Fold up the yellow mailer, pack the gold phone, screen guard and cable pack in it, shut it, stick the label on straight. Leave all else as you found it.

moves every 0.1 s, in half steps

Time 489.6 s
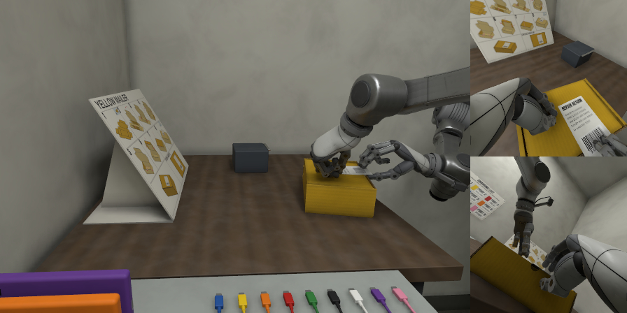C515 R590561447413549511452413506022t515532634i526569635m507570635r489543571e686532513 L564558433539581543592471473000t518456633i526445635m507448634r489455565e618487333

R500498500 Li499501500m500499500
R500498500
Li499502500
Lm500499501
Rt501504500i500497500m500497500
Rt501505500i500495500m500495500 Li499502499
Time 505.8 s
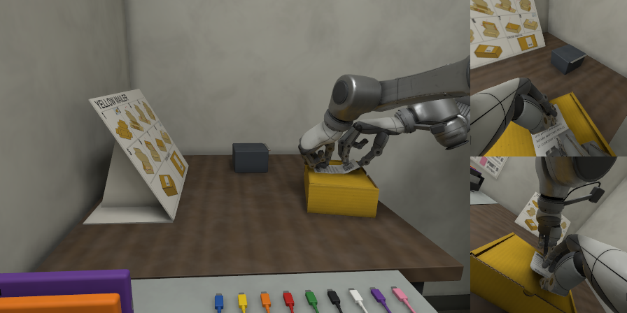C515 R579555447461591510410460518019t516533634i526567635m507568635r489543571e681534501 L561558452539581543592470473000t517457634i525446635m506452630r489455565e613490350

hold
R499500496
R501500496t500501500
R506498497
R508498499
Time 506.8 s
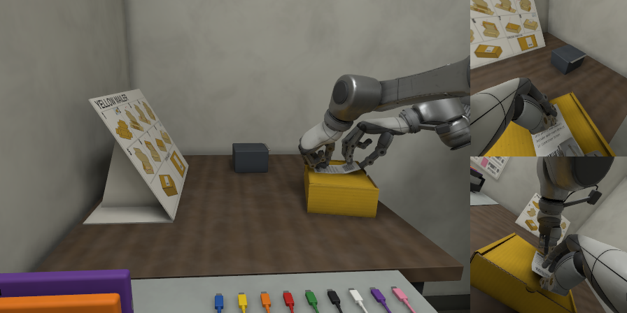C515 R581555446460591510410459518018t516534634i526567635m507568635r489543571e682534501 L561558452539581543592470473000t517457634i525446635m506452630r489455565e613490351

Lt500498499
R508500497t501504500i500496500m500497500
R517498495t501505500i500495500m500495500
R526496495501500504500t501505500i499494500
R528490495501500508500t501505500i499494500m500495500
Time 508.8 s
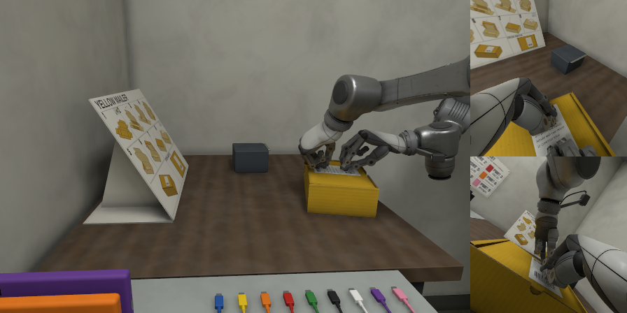C515 R577559447434574512427433514000t519550632i527557636m506553634r489544564e683533506 L561558452539581543592470473000t517457633i525446635m506452630r489455565e613490351

R531502490t502509496i497491497m500495498r500501497 Lm499492505
R525502493500500500500t500500499i498495498m500500501r500501497
Rt499496501i499497499m500502501
Rr500500501
R502502498i499498499r500500503
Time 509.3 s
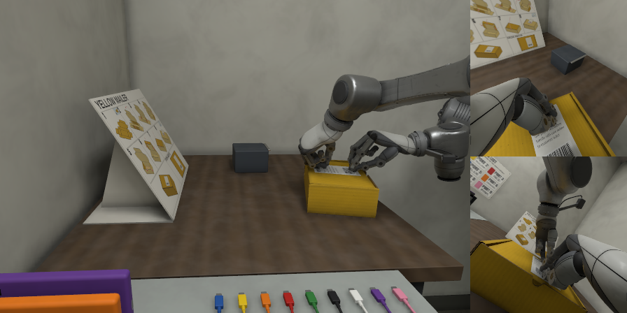C515 R581559446434574512427433514000t518549632i527558636m506554634r489546561e686534506 L561558452539581543592470473000t517457633i525446635m505452630r489455565e613490351

Rt501503498i498494498m500498499r500499504
R501504494t502510495i497491497m500495497r500500501
R501504486t503512494i497490496m499494496r500500499
R500502476t502508496i498492497m499496498r500501497
R497502472t500499500i499497499m500501501
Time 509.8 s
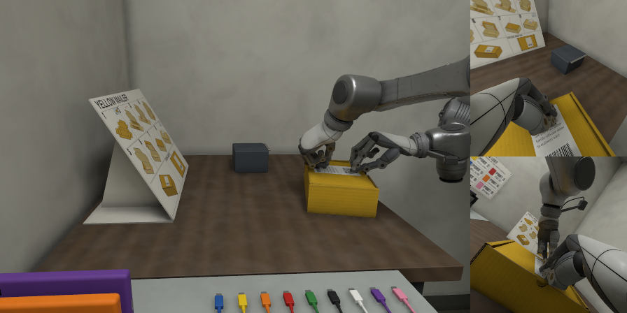C515 R581559443434574512427433514000t519550631i527557636m505551632r489546562e686534504 L561558453539581543592470473000t517457633i525446635m505452630r489455565e613490351

R488500480t500498501i499495499
R477500494t500499501i498494499r500500502 Lm500493504
R468500504t500501501i498495498r500499503
R467502508t500503500i497495498m500499500r500499503e470492503
R475502507t501504499i497494497m500499499
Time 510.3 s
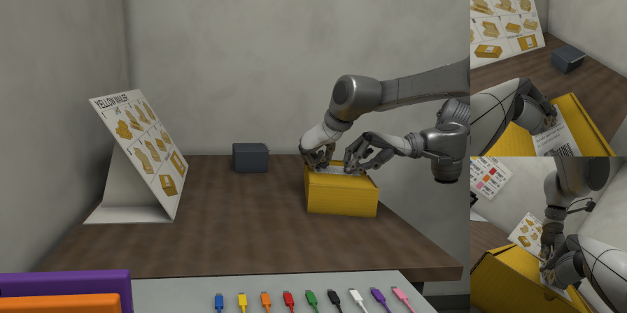C515 R575559441434574512427433514000t519549632i527556636m506553634r489545564e681533501 L561558452539581543592470473000t517457633i525446635m505452630r489455565e613490351

R487504505t501505498m500498498 Lm500493505
Rt501507498i498493497
R498504502t500509498i497492497m500498499r500500499
Rt500500501i499496498m500501501r500501497
R502506510t500497500i499498499m500502501r500501498
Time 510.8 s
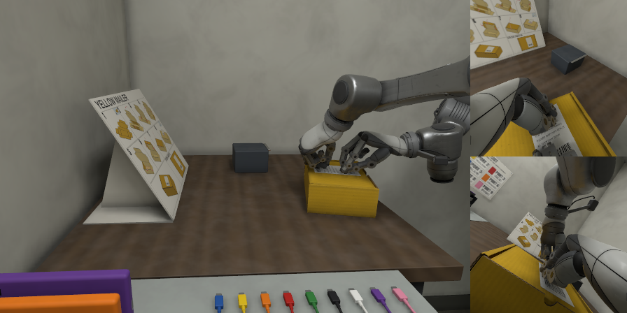C515 R574559442434574512427433514000t519550633i526556636m506553634r489545563e679533501 L561558452539581543592470473000t517457633i525446635m505452630r489455565e613490351

R508508521r500500501
R512508530i499498499
R508506535t499496501r500499502
R503504536t500499500m500499500r500499502
R499506537t501506497i499494497m500496498r500500501
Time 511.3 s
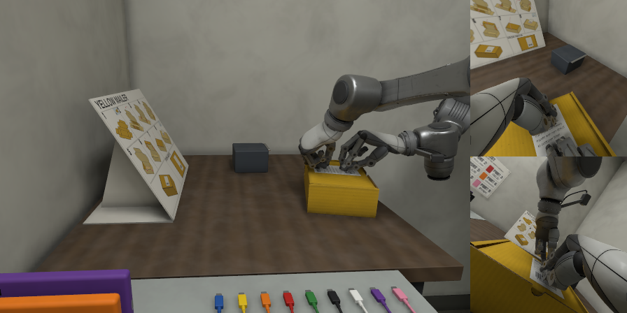C515 R575559448434574512427433514000t519549631i527556636m506553634r489545564e682533507 L561558452539581543592470473000t517457633i525446635m505452630r489455565e613490351

R494506536t502511494i498492496m500494497r500501499
R490504536t501503498i499496498m500498499r500501497
R501504526t499494501i499500500m500503502
R520504511t500499500i499497499m500502501
R533504494t500499501r500500501e517504503
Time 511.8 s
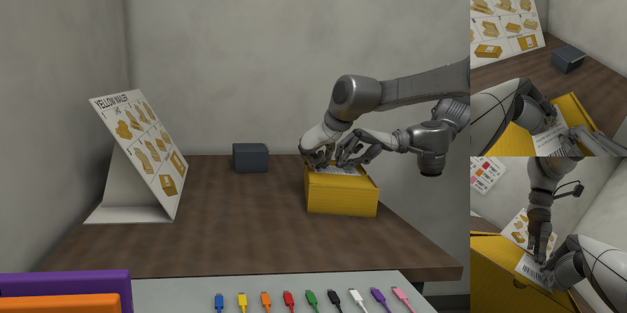C515 R576559455434574512427433514000t519549630i527556636m506553634r489546562e685532512 L561558452539581543592470473000t517457633i525446635m505453630r489455565e613490351

R533504478t500501501i499497499r500499502e511504492
R526506473t500503501i498497499m500499500
R520504476t501504500i497496498
R515504493t501505499i497494497m500498499 L505510495
R511504518t501506499i497492497 L508506497
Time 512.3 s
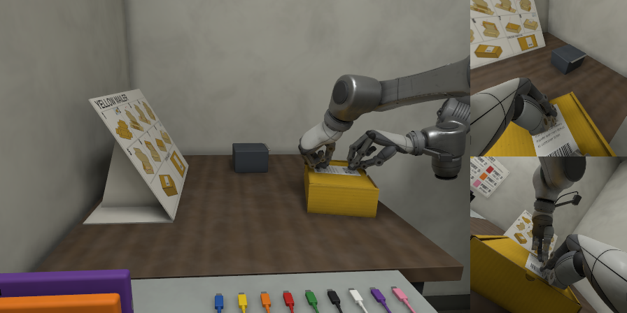C515 R582559450434574512427433514000t519551631i527557636m506553634r489545564e688534510 L561558452539581543592470473000t517457633i525446635m505452630r489455565e613490351

R507504527t501507498m500497498r500501499 L515506495
R504504520t500499500i499496498m500501500r500501497 L527506493
Rt499496501i499497499m500502501r500501498 L539508491
Rr500500501 L543508490
Rt499496501i499498499 L536508485
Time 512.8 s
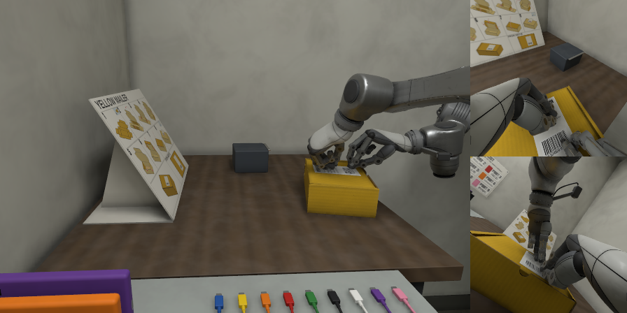C515 R583559453434574512427433513000t519550631i527557636m506554634r489546562e689533512 L567558451539581543592471473000t517457633i525446635m505450632r489455565e616492346

R503504504t499495501r500499502 L522508478t500497499m500495503
Rr500499501 L509506472e504494475
Rt499495501i500499500r500499501 L500506467e500490478
Rt500498500i500498499m500499499r500500501 L489506476
L473506489m500495503
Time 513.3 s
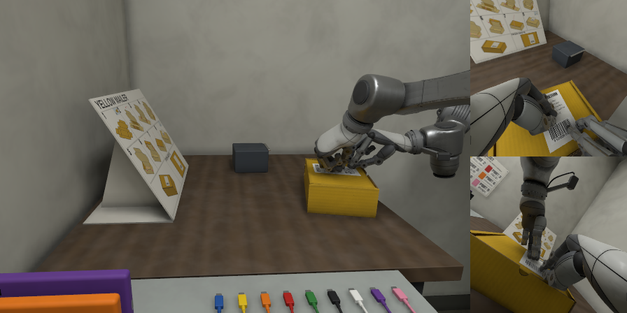C515 R583559453434574512427433514000t519550631i527557637m506554634r489544565e689533512 L569558445539581543592470473000t517457633i525446635m506451631r489455565e617491340

Rt501504498i498494498m500496498 L464504501
Rt501503499i498492498m500497499r500501499 L461502507
Rt500498501i498495499m500499500r500500499 L461502507
Rt500499501i498495498r500499500 L461502507
Ri497495498r500499501 L470504514
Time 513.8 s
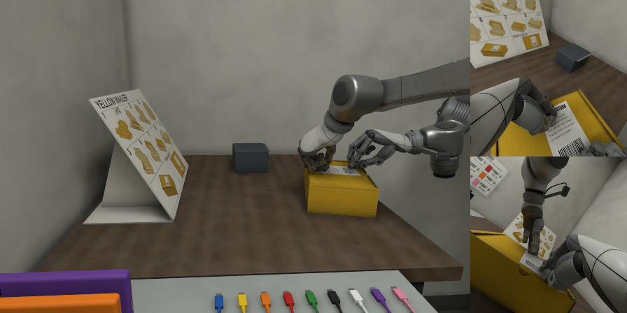C515 R583560453434574512427433513000t519550630i528557636m506553634r489545564e689533512 L559558446540581543591470473000t517457633i525446635m505452630r489455565e613488347

Rt500500501i497494498 L489504527
Rt500501501i498496498r500500501 L503504538
Rt500503501i498495498 L510504543
Rt501504500i498494497m500498499r500501500 L512504543e496504535
Rt501505499i497493497r500501499 L514504540
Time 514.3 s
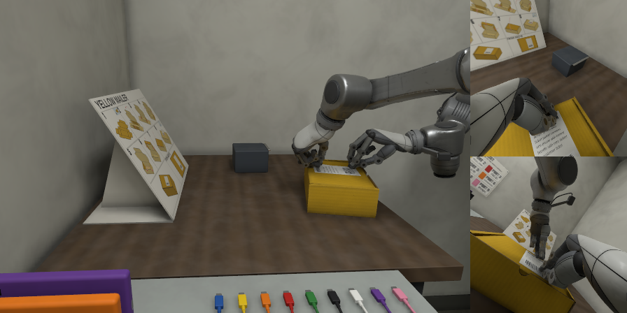C515 R583559453434574512427433514000t519551632i527557636m506553634r489544566e689533512 L557558455539581543592470473000t517457633i525446635m505452630r489455565e611488355

Rt500506498i497492496m500497498r500501498 L520504531
Rt500507497i496491496m500497498 L533506512
Rt501504499i497493497m500498499r500501497 L542506498
Rt499496501i499497499m500502501 L547506491
Rr500500499 L537508491
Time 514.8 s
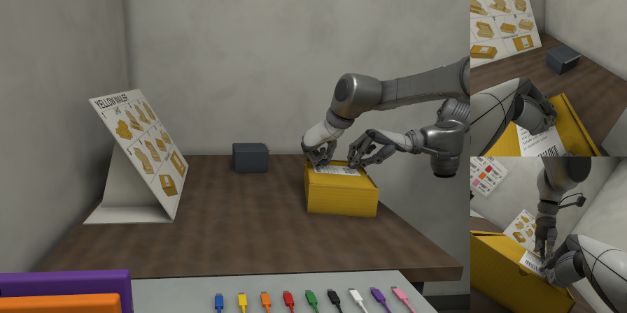C515 R583559453434574512427433514000t519551632i527557637m506553634r489546562e689533513 L565558458539582543592470473000t517457633i525446635m506450631r489455565e613491354

Ri500497499r500499502 L519506494m500496503
Rt499495500i499498499
Rr500499502
hold
R502496502t499492502i501503501m500504501r500500501
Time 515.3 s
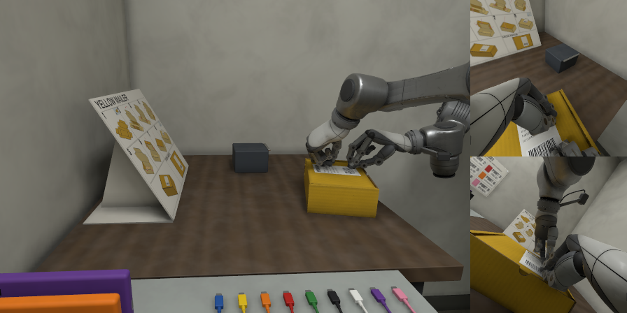C515 R583560453434574512427433514000t519549630i527557636m506554634r489545564e689533512 L567558457539581543592470473000t517457633i525446635m506450632r489455565e614492352

R504482501t496479504i503515503m501516503r500499503
R516470509t494466503i504530502m501529502r500499506
R535462524t495467501i501529501m500530500r500499506 Lt501497500
R550456538500500498500t496474499i498521498e534492542 L518506497m501496503
R555448545499500496500t497481499i497507497e538488550 L535506493
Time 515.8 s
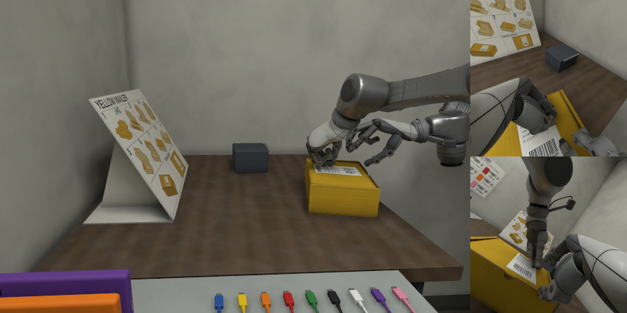C515 R588553457435575512427433514049t513518633i529582640m507584636r489544570e695533518 L567558457539581543592470473000t517457634i525446635m506450631r489455565e615492351

R554440549499500496500t499496500i498507497e538486550 L549506491
R550436552499500494500t500503501i499503498e537484548 L551506489
R544436551498500490500t501505501e528482544 L551508489m500497502
R537440548500502490500e519482539 L551508491
R532446541501502492500t500502500 L541506482
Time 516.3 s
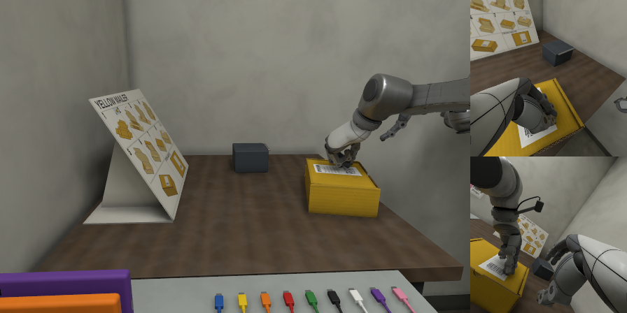C515 R602536472440580510422440514062t512511634i526590636m507589635r489544571e704528531 L580558455539581543592471473000t517456634i526445635m506449632r489455565e619497345

R524458532499500492500t500502500i499499499 L523506469
R516474519 L505506460
R507488507 L496506456e502486467
R502496500502502500500 L494506454e500484467
L492504455
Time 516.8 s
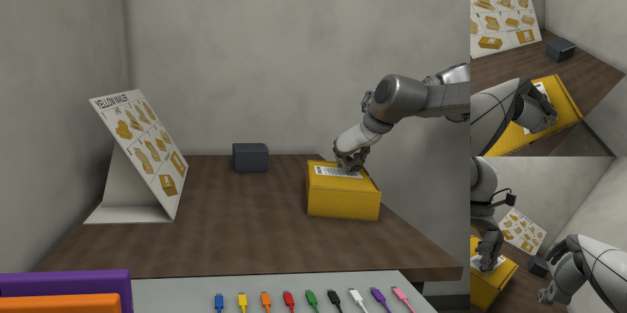C515 R605530477444582510419443515060t512513634i525589635m507589635r489544571e706526535 L581558446539581543592470473000t517456634i526445635m506450632r489455565e621495337

L484504466
L471504485
L464502501
L463502509m500495503
L475502519
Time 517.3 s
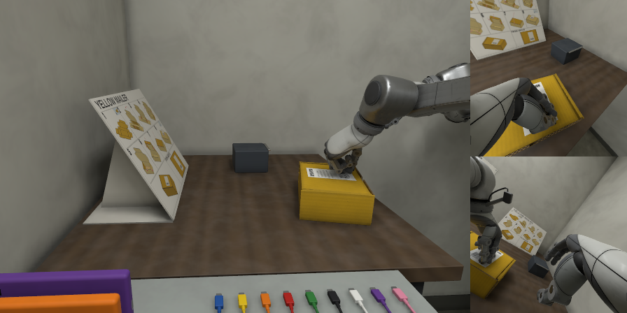C515 R605530476444582511419443515060t512513634i525589635m507589635r489544571e706526535 L574559443540581543591470473000t517457634i526445635m506452631r489455565e619492337

L496500533
L522502533
L544502516m500495503
L542492498
L523472492e499488484
